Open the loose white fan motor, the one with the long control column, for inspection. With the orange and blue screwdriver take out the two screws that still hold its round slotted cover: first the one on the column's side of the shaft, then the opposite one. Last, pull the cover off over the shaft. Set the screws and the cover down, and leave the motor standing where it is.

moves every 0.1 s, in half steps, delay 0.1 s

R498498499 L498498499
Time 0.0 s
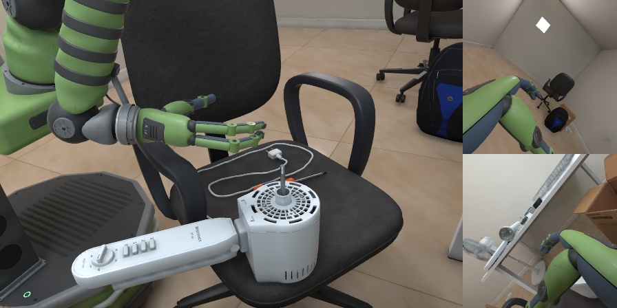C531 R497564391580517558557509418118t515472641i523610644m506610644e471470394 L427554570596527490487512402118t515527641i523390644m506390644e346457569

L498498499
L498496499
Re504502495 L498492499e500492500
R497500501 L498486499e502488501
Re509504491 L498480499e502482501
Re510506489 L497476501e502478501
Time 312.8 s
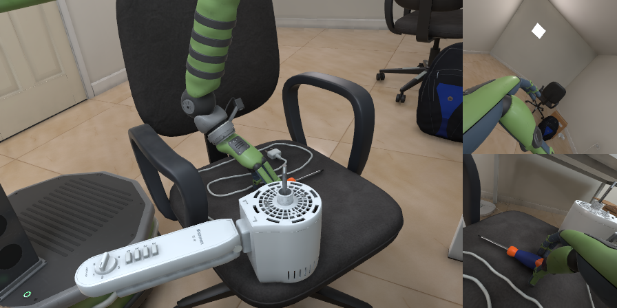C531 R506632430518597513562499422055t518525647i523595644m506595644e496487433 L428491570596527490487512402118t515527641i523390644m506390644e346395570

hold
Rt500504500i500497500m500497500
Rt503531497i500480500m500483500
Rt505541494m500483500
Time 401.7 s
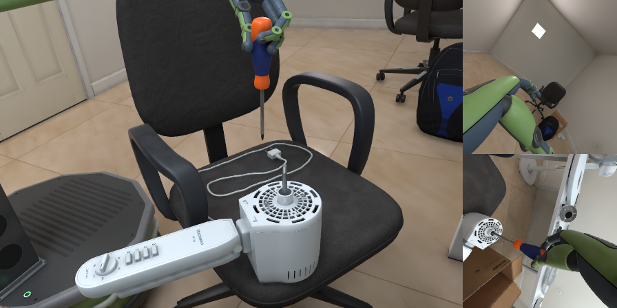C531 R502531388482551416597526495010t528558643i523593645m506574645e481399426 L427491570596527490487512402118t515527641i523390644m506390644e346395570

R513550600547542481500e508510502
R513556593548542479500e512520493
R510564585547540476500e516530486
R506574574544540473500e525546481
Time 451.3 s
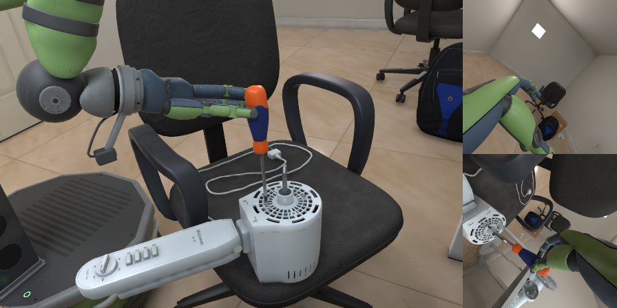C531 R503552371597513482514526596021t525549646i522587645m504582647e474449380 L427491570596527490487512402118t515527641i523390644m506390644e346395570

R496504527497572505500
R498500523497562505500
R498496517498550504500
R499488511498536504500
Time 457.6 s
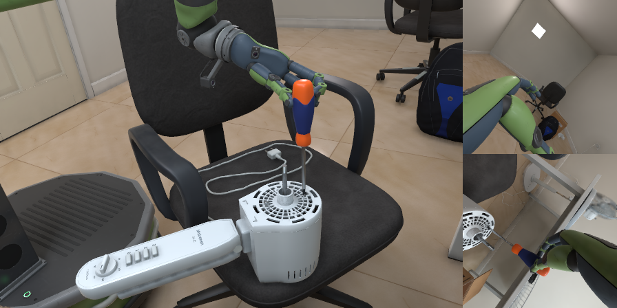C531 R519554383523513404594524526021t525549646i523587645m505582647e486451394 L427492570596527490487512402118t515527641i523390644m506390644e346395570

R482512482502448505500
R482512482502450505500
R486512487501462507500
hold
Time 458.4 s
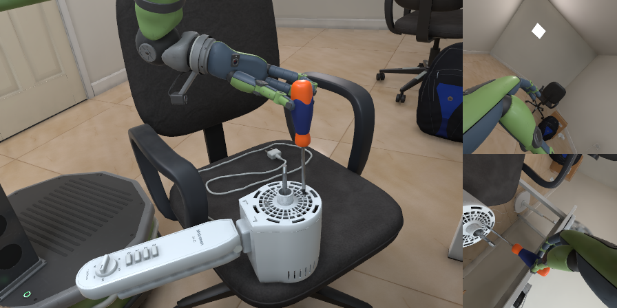C531 R518554381555513417579524556021t525549646i522587645m505582647e483448390 L427491570596527490487512402118t515527641i523390644m506390644e346395570

R492512494500482504500
R491512487500466504500
R489512481499454506500e485494481
R488512479499450506500
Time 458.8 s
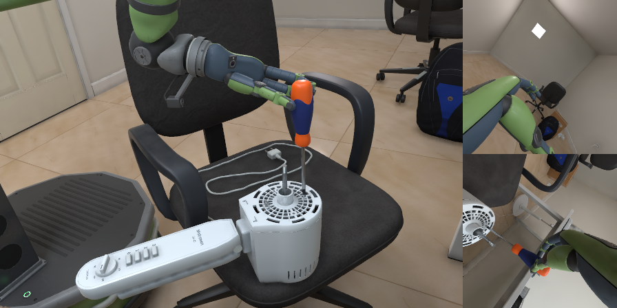C531 R518554380562512423574524563021t525549646i523587645m505582647e482447389 L427491570596527490487512402118t515527641i523390644m506390644e346395570

R491512478499448506500
R491512478499446506500
R493512479499446506500
R494512477497446505500
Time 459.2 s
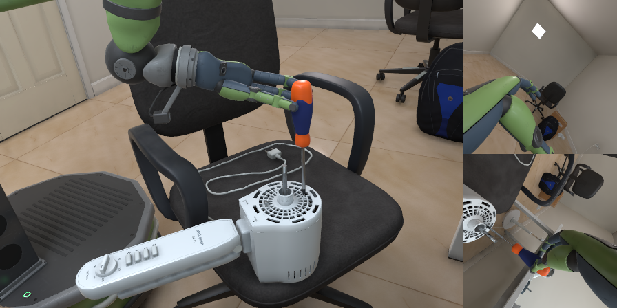C531 R519554378581512442554524581021t525549646i522587645m505582647e480446386 L427491570596527490487512402118t515527641i523390644m506390644e346395570

R495512478497446505500
R497514479497450505500
R496514485497462505500
hold
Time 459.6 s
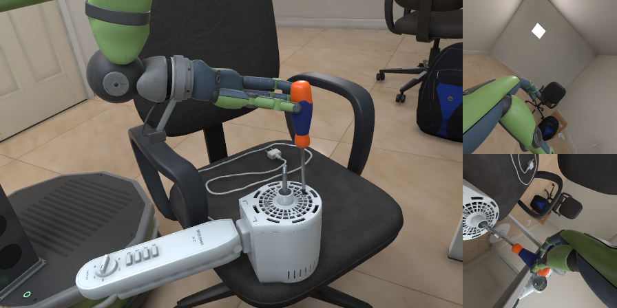C531 R519554376593512466530524592021t525549646i522587645m505582647e478446384 L427491570596527490487512402118t515527641i523390644m506390644e346395570

hold
hold
hold
hold
R499512493496482505500
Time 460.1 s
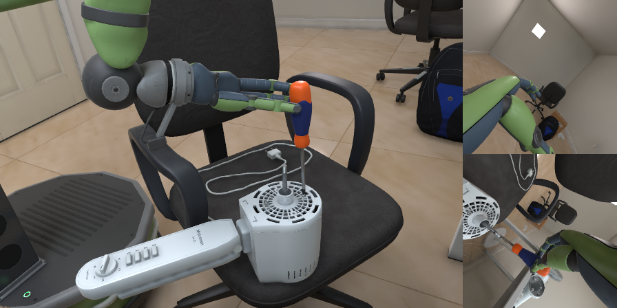C531 R519554376595512472525524594021t525549646i522587645m504582647e478447384 L427491570596527490487512402118t515527641i523390644m506390644e346395570

R502512487496468505500
R504512482496454503500
R504512482496450503500
R504512482496448505500
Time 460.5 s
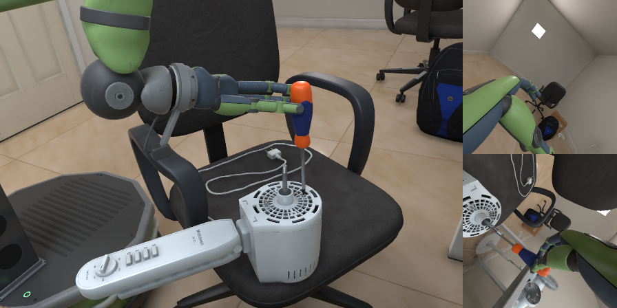C531 R521554375598512487510524597021t525549646i522587645m504582647e478448384 L427491570596527490487512402118t515527641i523390644m506390644e346395570

R506512483496446505500
R508512484496446505500
R510512485496446503500
R509512487496450503500
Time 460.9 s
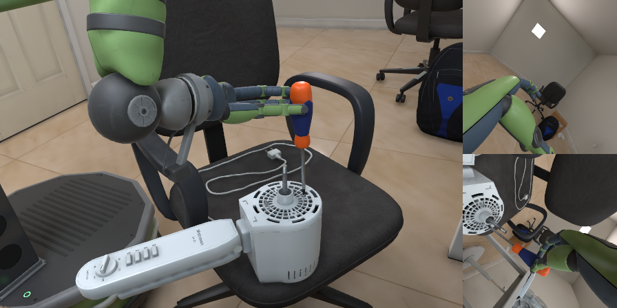C531 R522554374599512511486524596021t525549646i522587645m504582647e478453383 L427491570596527490487512402118t515527641i523390644m506390644e346395570

R508514488495454502500
R504512491495466502500
R502514496
hold
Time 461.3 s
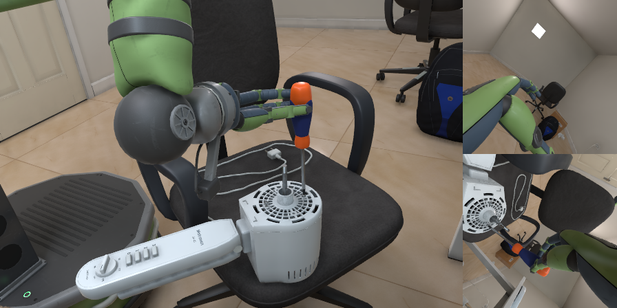C531 R523554373592512536462524589021t525549646i522587645m504582647e477459382 L427491570596527490487512402118t515527641i523390644m506390644e346395570

hold
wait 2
R498510504495502502500
R500506504495506502500
R501502507495512502500
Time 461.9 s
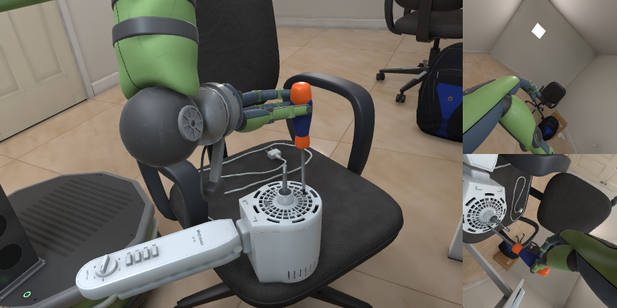C531 R524554373592513538460524588021t525549646i522587645m504582647e477460382 L427491570596527490487512402118t515527641i523390644m506390644e346395570

R501498507496514500500
R499490506
R497484505497510501500
R491484509498532499500
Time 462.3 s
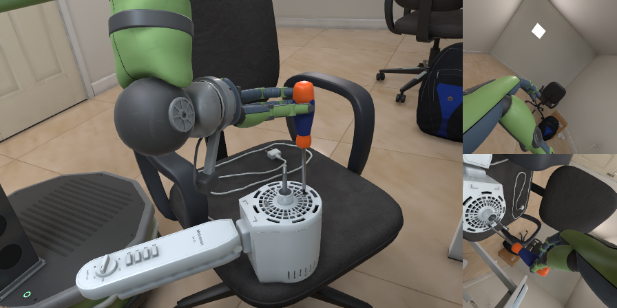C531 R524553374594514531466525591020t526549645i523587645m505582647e478457383 L428491570596527490487512402118t515527641i523390644m506390644e346395570

R486484515498560499500
R481490524499588497500
R478494532500606500500
R480498537500612500500
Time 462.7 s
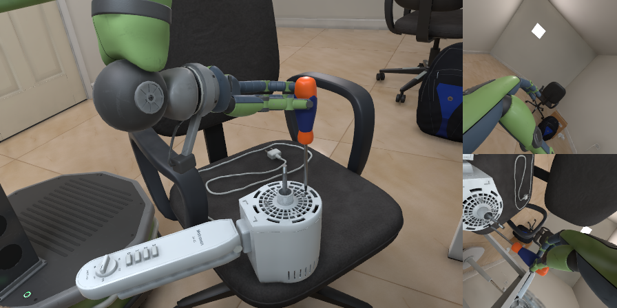C531 R523551374599513506491526596020t527549645i524587645m506582647e478448384 L427491570596527490487512402118t515527641i523390644m506390644e346395570

R482500538501610503500e506470514
R487500536501606503500
R492500534501604503500
R499500535501602503500
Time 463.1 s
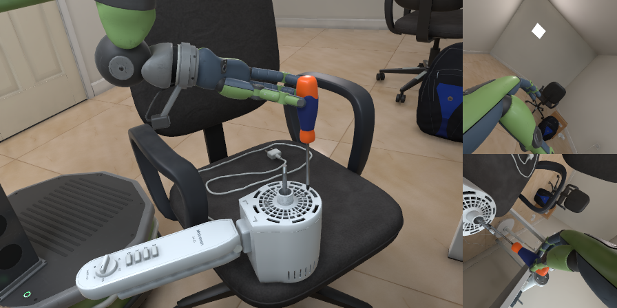C531 R521551377585513448547525584020t527549645i524587645m506582647e480442387 L428491570596527490487512402118t515527641i523390644m506390644e346395570

R504500533500602500500e533520541
R508500533500600500500e531526537
R512498530500600500500e530534539
R516500526500600500500e527538536
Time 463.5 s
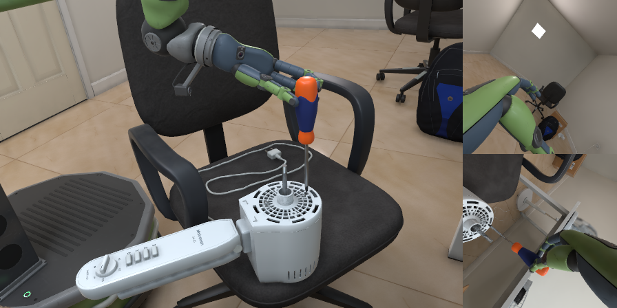C531 R519551379551513415581526552020t527549645i524587645m506582647e484444393 L428491570596527490487512402118t515527641i523390644m506390644e346395570

R518502522501594498500e525544535
R512506517501564498500e516536521
R503506508503530499500
R497506501500504500500
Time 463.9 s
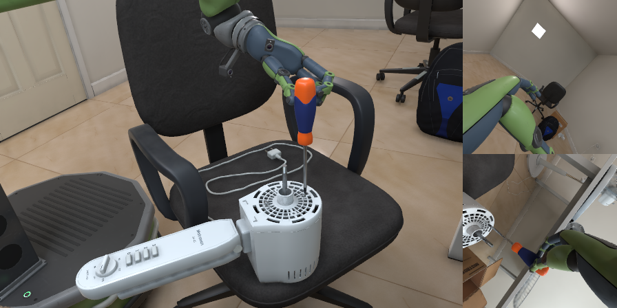C531 R520552383497513401597526500020t527549645i524587645m506582647e488450398 L428491570596527490487512402118t515527641i523390644m506390644e346395570

R496504498500494500500
R496506498
R497504501501496498500
hold
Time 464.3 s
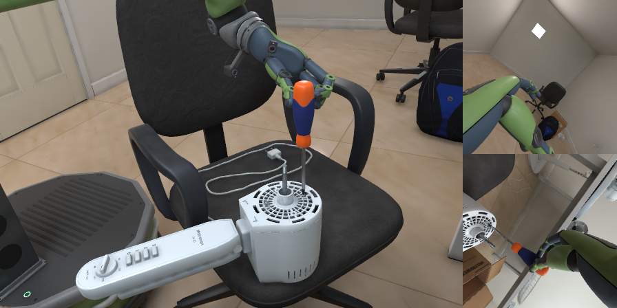C531 R519553383495514401597526499020t527549645i524587645m506582647e488451398 L427491570596527490487512402118t515527641i523390644m506390644e346395570

hold
hold
R497502496502494501500
R494502495502488501500
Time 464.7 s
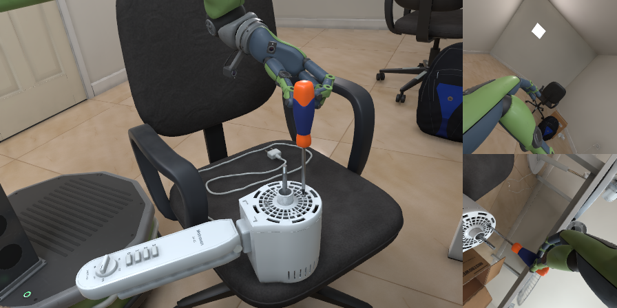C531 R519553383496514401597525500020t527549645i524587645m506582647e488451398 L427491570596527490487512402118t515527641i523390644m506390644e346395570

R492504494502482501500
R490506497502478501500
R489508499502478501500
R488510501502476501500e493502488
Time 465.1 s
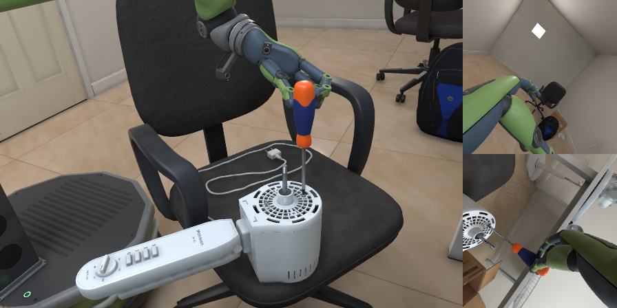C531 R519553383504514401596525508021t526549646i523587645m506582647e488450398 L428491570596527490487512402118t515527641i523390644m506390644e346395570

R487512498502470501500
R483514494501460503500
R480512486501442503500
R477512478501428503500e482486473
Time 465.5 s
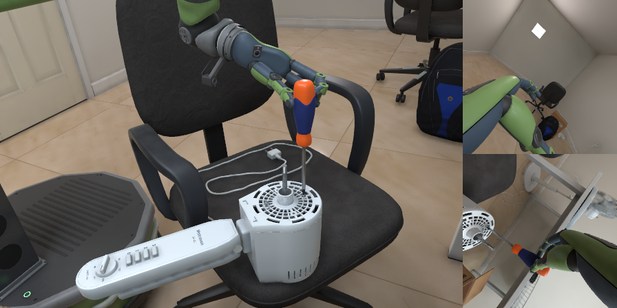C531 R519554383523514404594524526021t525549646i523587645m505582647e487449396 L427492570596527490487512402118t515527641i523390644m506390644e346395570

R476510471500418504500e475486465
R477510469500414504500e471484459
R481510466500410504500
R484510465499410506500
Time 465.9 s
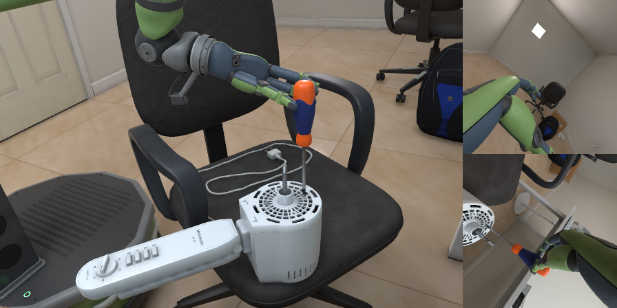C531 R519554380561513421575524562021t525549646i523587645m505582647e484447391 L427492570596527490487512402118t515527641i523390644m506390644e346395570

R488510465499408506500
R491510464499408506500
R495510464499408506500
R500510464497408505500
